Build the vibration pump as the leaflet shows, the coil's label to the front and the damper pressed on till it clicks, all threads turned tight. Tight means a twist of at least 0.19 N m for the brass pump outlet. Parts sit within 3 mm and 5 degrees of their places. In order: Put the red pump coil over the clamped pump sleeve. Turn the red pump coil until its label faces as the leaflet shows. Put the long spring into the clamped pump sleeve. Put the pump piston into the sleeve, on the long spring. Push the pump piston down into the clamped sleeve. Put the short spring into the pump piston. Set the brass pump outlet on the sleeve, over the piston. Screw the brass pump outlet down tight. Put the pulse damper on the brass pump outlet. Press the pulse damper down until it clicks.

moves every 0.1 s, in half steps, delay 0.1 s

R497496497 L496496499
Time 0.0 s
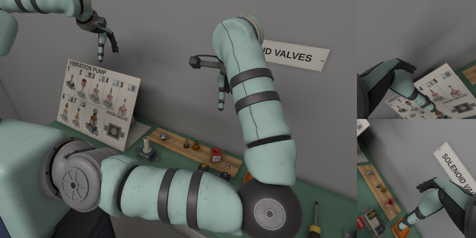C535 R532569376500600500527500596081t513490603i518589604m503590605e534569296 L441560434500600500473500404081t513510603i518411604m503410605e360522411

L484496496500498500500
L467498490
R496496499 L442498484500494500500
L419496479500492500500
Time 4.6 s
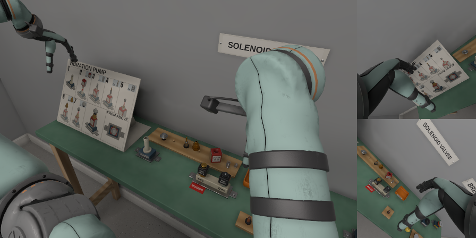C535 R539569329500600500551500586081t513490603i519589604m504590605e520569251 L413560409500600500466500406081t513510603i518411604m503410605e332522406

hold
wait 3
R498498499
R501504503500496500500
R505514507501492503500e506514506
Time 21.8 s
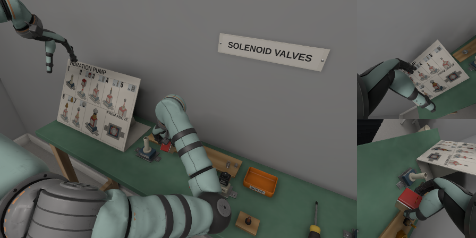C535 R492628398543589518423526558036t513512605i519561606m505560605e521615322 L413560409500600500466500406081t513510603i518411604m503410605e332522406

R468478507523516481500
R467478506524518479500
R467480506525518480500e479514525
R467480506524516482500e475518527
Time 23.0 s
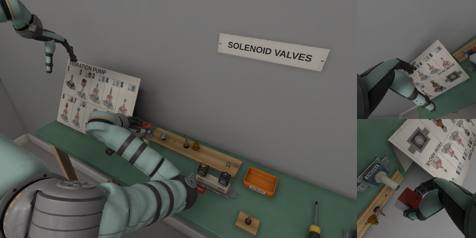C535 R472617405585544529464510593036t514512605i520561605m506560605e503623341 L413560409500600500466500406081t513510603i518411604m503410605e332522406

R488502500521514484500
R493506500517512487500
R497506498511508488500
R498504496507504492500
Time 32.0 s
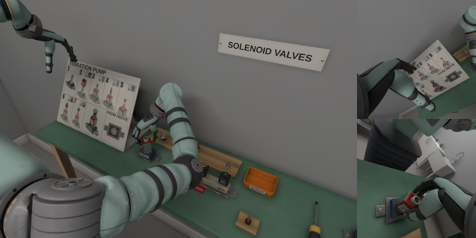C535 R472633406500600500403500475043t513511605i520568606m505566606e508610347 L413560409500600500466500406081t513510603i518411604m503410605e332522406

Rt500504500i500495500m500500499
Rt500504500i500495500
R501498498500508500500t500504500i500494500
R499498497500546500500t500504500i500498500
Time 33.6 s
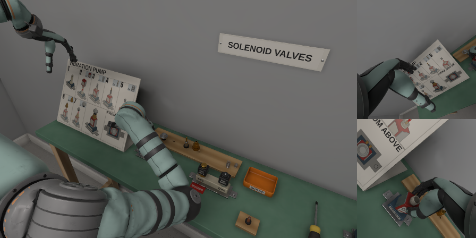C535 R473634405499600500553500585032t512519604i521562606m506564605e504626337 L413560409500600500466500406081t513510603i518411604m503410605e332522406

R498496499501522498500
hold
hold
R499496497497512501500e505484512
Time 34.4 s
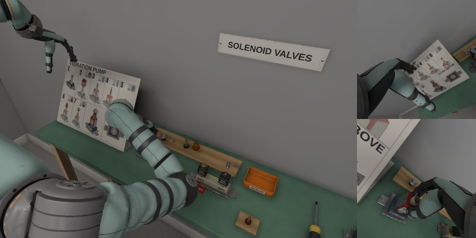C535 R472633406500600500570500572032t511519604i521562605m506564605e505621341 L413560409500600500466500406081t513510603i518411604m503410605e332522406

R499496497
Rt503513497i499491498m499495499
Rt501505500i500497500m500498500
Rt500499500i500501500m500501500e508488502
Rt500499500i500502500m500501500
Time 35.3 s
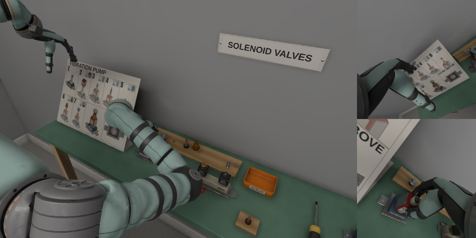C535 R472633406500600500570500571040t511514605i521566606m506568605e508615343 L413560409500600500466500406081t513510603i518411604m503410605e332522406

R499458497500498500500i499504500m500502500e526438515
R506446497500490500500i499501500e531434506
R517442494500480500500e535444490
R550462485499472502500e547478453
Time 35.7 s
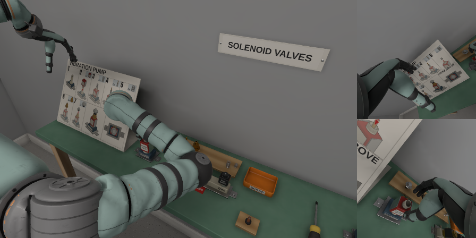C535 R474623405501600500565499576048t512509605i520570606m506570605e515601343 L413560409500600500466500406081t513510603i518411604m503410605e332522406

R584486479499468502500e548522419
R602500475500466500500
R605506473501464498500
R604508475501464498500
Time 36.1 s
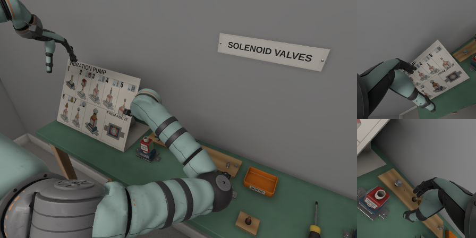C535 R495622401499600500543500590048t512509605i520570606m506570605e525608324 L413560409500600500466500406081t513510603i518411604m503410605e332522406

R602510475501464498500
R602510475501464498500e510520427
R602508475499464497500e505514443
R602508475499464497500e504506456
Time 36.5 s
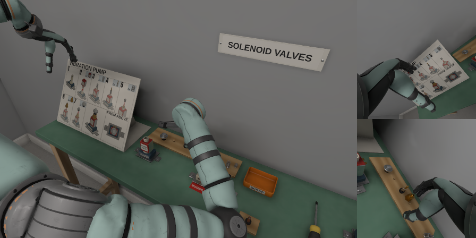C535 R518625396500600500517500599048t512509605i520570606m506570605e527612307 L413560409500600500466500406081t513510603i518411604m503410605e332522406

R602508475501464498500e501502470
R603510476501464498500e502500485
R599512476499466497500e502496501
R580520481499468497500
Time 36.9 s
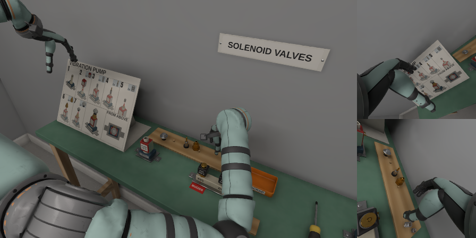C535 R541628390499600500491500600048t512509605i520570606m506570605e528612302 L413560409500600500466500406081t513510603i518411604m503410605e332522406

R559530485499470497500
R533534491499476497500
R509528496499482497500
R498514499
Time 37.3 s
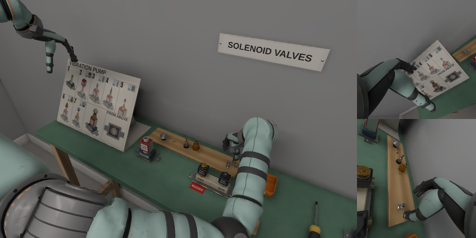C535 R549635388500600500472500596048t512509605i520570606m506570605e527613305 L413560409500600500466500406081t513510603i518411604m503410605e332522406

hold
R497496498500500500500
hold
hold
hold
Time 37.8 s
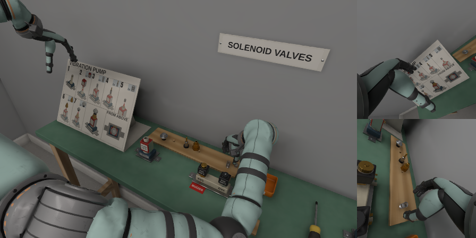C535 R549636388500600500471500596048t512509605i520570606m506570605e527613305 L413560409500600500466500406081t513510603i518411604m503410605e332522406

hold
R497496501
R495496501
R496496500
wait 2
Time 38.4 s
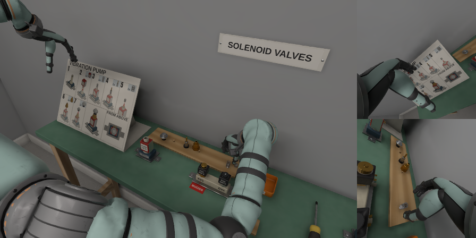C535 R549635389500600500471500596048t512509605i520570606m506570605e527613305 L413560409500600500466500406081t513510603i518411604m503410605e332522406

R498504499t501506500i500495500m500494500
R498514499t501511500i500489500m500489500
R498518499t501504500i500499500m500499500
R498520499t500510499i500496499m499496499
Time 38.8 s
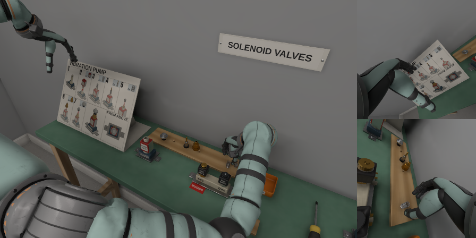C535 R549639389500600500471500596034t513516605i520563606m506563605e526614305 L413560409500600500466500406081t513510603i518411604m503410605e332522406

R498524499t500502500i500496500m500496500
R498524499t500502500i500496500m500497500
R498514499t500508498i499493499m500495499
Rt499500500i500499500m500499500
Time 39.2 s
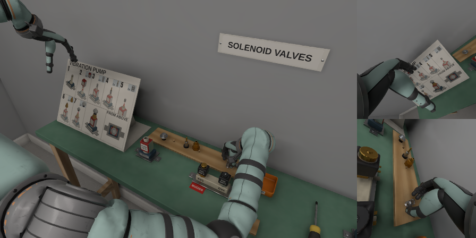C535 R549644389500600500471500596026t513521604i520559605m506560605e525617305 L413560409500600500466500406081t513510603i518411604m503410605e332522406

R497496498t500506499i500496499m500497499
Rt500497501i500501500m500500501
Rt500500501i500498501m500499501
Rt500502501i500497501m500496501
Rt500504500i500495500m500495500
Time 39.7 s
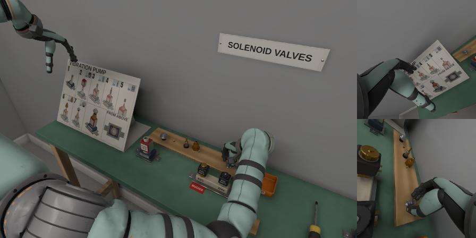C535 R549644389500600500471500596021t513523605i520556606m506557605e525617305 L413560409500600500466500406081t513510603i518411604m503410605e332522406

Rt500505500i500493500m500494500
Rt500505500i500494500m500494500
Rt500505500i500494500m500495500
Rt500505500i500493500m500494500
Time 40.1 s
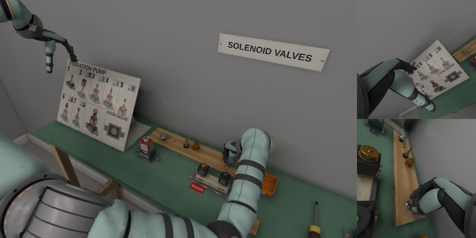C535 R549644389500600500471500596009t513528605i520549606m506550606e525617305 L413560409500600500466500406081t513510603i518411604m503410605e332522406

Rt500502499i500498499m500499499
Rt501507498i499496498m500497498
Rt501512496i498495497m499495497
R498494499t502515494i498493497m499494497
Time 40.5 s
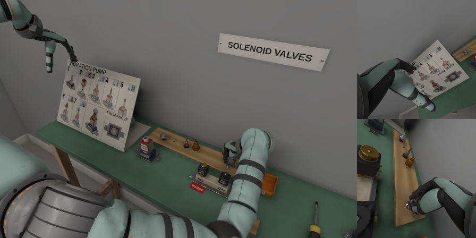C535 R549644389500600500471500596006t513529605i520547606m505549605e525617305 L413560409500600500466500406081t513510603i518411604m503410605e332522406

R498480499t501514495
R497462498i499493497m500493497
R488446500
R477438503503500499500
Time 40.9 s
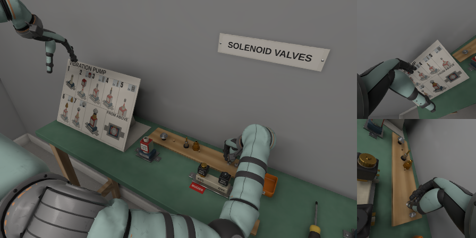C535 R548637389500600500471500596005t513530604i520547605m505549605e527613305 L413560409500600500466500406081t513510603i518411604m503410605e332522406

R448448510
R419462516e498504503
R404472519502500501500
R401480519
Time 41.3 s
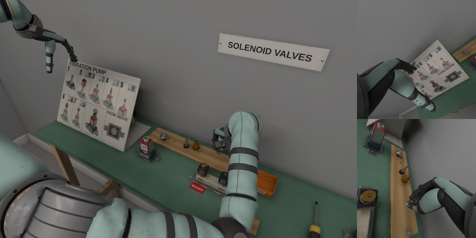C535 R533628392501600501471499596005t513530604i520546605m505549605e527613305 L413560409500600500466500406081t513510603i518411604m503410605e332522406

R401482519503500499500
R401482519e492508523
R404482519e491508532
R403482520502498501500
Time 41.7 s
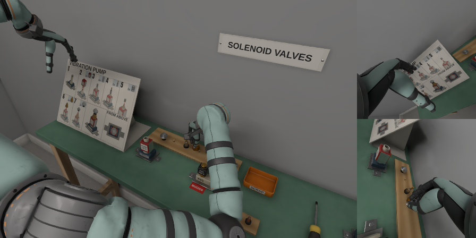C535 R515625396502600503472498596005t513530604i520546605m505549605e526614307 L413560409500600500466500406081t513510603i518411604m503410605e332522406

R403482520
R401480519503500502500
R402482518e483502550
R405482517502500501500e479502557
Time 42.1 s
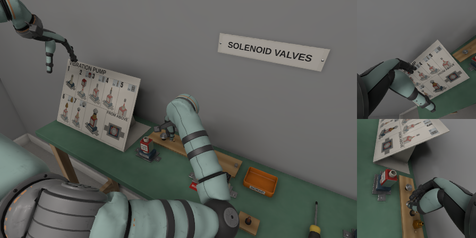C535 R491622401501600504472496596005t513530604i520546605m505549605e524613319 L413560409500600500466500406081t513510603i518411604m503410605e332522406

R414482518
R425486515502500501500
R444494509
R463502504502498501500
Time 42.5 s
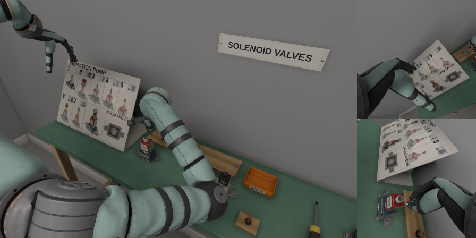C535 R475620405502600505472496596005t513530604i520546605m505549605e520612329 L413560409500600500466500406081t513510603i518411604m503410605e332522406

R483502502
hold
hold
hold
hold
